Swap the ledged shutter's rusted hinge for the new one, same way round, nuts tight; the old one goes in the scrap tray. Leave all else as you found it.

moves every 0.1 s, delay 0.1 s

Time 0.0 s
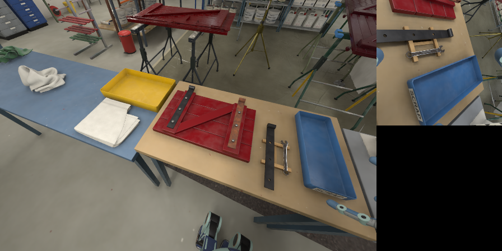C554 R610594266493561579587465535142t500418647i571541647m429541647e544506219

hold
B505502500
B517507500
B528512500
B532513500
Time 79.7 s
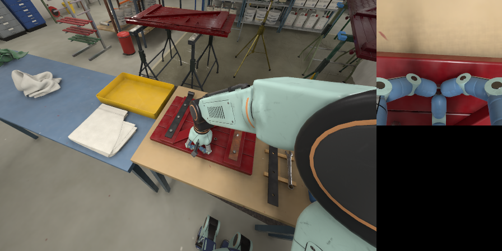C554 R512639320499600499434500575008t500487632i510505632m490505632e538522259

Rt500499500i501501500m499501500
Rt500497500i503502500m497502500
Rt500494500i505503500m495503500
Rt500488500i511507500m489507500
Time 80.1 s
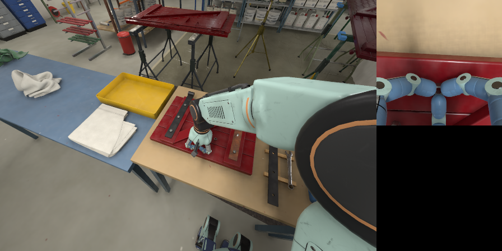C554 R512639320499600499434500575011t500486632i512506632m488506632e538522259

hold
hold
hold
hold
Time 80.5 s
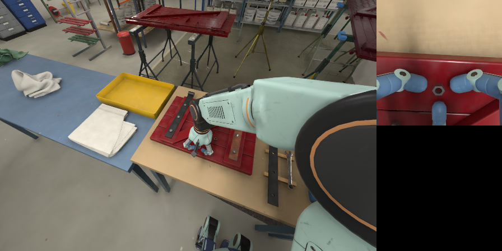C554 R512639320499600499434500575034t500475632i521512632m478513632e538522259

R500498501
R500489501
R500479500
R501473499500501500500
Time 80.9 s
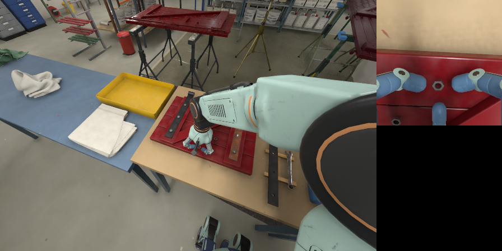C554 R512634320499600500434500575035t500474632i522512632m478513632e538521257

R502473500501504500500
R505480499502514500500
R509487498502525501500
R513492497503536502500
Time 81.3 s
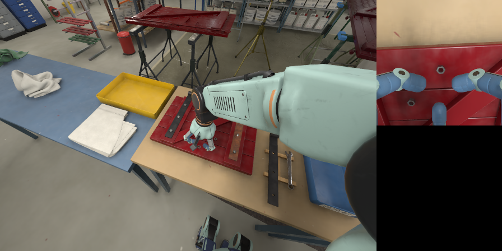C554 R513626320499600502447498584035t500474632i522512632m478513632e540518252

R516495496504544503500
R517495495505547504500
R518495495505548504500
R517496496504547505500
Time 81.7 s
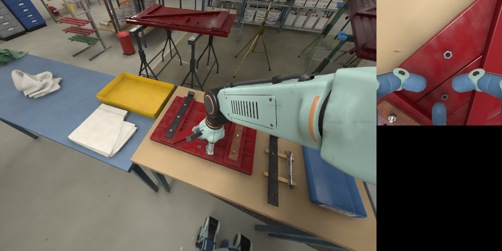C554 R521623318497599511520490598035t500474632i522512632m478513632e545513243

R517496496504548507500
R517496495504548507500
R517497495503548507500
R517499496500548507500
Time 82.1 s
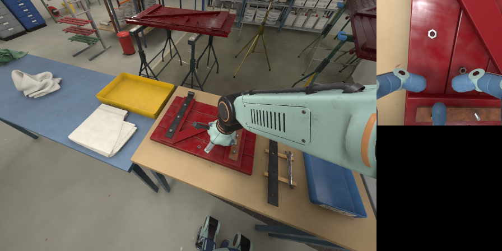C554 R529621316497598519581491558035t500474632i522512632m478513632e548511236

R517501496497547506500
R517502496495547506500
R517503497494547506500
R517504497494548505500
